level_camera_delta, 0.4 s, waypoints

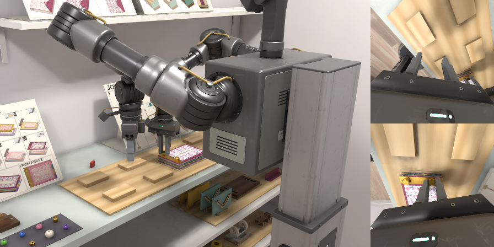R -71 587 1414, 0 100 0, -90 0 44, 17. L -166 515 1213, 0 100 0, -4 0 100, 50. Base. Camera 1466, 0 32 95, 100 -1 0

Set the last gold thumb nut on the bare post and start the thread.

R502503503500604499496 L500500501 B500500500
